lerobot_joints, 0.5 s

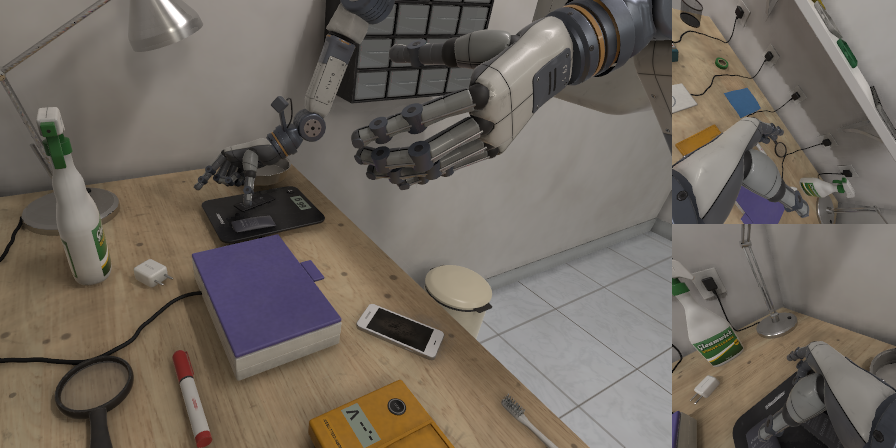R joints 51 52 -124 59 -56 -38 -126, 485 -388 965, 61 45 -65, 60 -80 0, 72, tips 16 -12 123, 15 106 124, 6 44 74, -10 41 66, -22 39 59. L joints 5 14 -15 138 8 -76 112, 459 71 1276, 58 -77 -27, -65 -63 42, 96, tips 15 12 123, 21 -106 124, 4 -106 125, -13 -107 122, -28 -104 102. Torso joints 841. Camera 673 358 1365, -44 -73 -52, -87 48 7
{"right_j1.pos": 50.9, "right_j2.pos": 51.9, "right_j3.pos": -124.2, "right_j4.pos": 59.0, "right_j5.pos": -55.5, "right_j6.pos": -37.5, "right_j7.pos": -125.6, "right_grip.pos": 75, "right_thumb_x.pos": 15.5, "right_thumb_y.pos": -12.3, "right_thumb_z.pos": 123.0, "right_index_x.pos": 15.3, "right_index_y.pos": 105.9, "right_index_z.pos": 123.5, "right_middle_x.pos": 6.2, "right_middle_y.pos": 43.6, "right_middle_z.pos": 74.2, "right_ring_x.pos": -9.9, "right_ring_y.pos": 40.6, "right_ring_z.pos": 65.8, "right_little_x.pos": -21.7, "right_little_y.pos": 38.5, "right_little_z.pos": 59.5, "left_j1.pos": 5.4, "left_j2.pos": 13.9, "left_j3.pos": -14.9, "left_j4.pos": 137.6, "left_j5.pos": 8.2, "left_j6.pos": -76.1, "left_j7.pos": 111.8, "left_grip.pos": 100, "left_thumb_x.pos": 15.0, "left_thumb_y.pos": 12.0, "left_thumb_z.pos": 123.1, "left_index_x.pos": 21.1, "left_index_y.pos": -105.6, "left_index_z.pos": 124.2, "left_middle_x.pos": 3.9, "left_middle_y.pos": -106.2, "left_middle_z.pos": 125.3, "left_ring_x.pos": -12.6, "left_ring_y.pos": -106.9, "left_ring_z.pos": 121.5, "left_little_x.pos": -28.1, "left_little_y.pos": -104.4, "left_little_z.pos": 102.2, "t1.pos": 840.8}

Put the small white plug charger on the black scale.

{"right_j1.pos": 59.7, "right_j2.pos": 61.4, "right_j3.pos": -125.0, "right_j4.pos": 74.0, "right_j5.pos": -50.3, "right_j6.pos": -35.8, "right_j7.pos": -137.0, "right_grip.pos": 75, "right_thumb_x.pos": 15.6, "right_thumb_y.pos": -12.3, "right_thumb_z.pos": 123.1, "right_index_x.pos": 15.3, "right_index_y.pos": 106.1, "right_index_z.pos": 124.0, "right_middle_x.pos": 6.2, "right_middle_y.pos": 43.7, "right_middle_z.pos": 73.6, "right_ring_x.pos": -9.9, "right_ring_y.pos": 40.6, "right_ring_z.pos": 65.9, "right_little_x.pos": -21.3, "right_little_y.pos": 38.6, "right_little_z.pos": 58.8, "left_j1.pos": 6.3, "left_j2.pos": 13.7, "left_j3.pos": -14.8, "left_j4.pos": 138.0, "left_j5.pos": 8.5, "left_j6.pos": -77.4, "left_j7.pos": 111.8, "left_grip.pos": 100, "left_thumb_x.pos": 15.0, "left_thumb_y.pos": 12.0, "left_thumb_z.pos": 123.1, "left_index_x.pos": 21.1, "left_index_y.pos": -105.6, "left_index_z.pos": 124.2, "left_middle_x.pos": 3.9, "left_middle_y.pos": -106.2, "left_middle_z.pos": 125.3, "left_ring_x.pos": -12.6, "left_ring_y.pos": -106.9, "left_ring_z.pos": 121.5, "left_little_x.pos": -28.1, "left_little_y.pos": -104.4, "left_little_z.pos": 102.2, "t1.pos": 794.9}
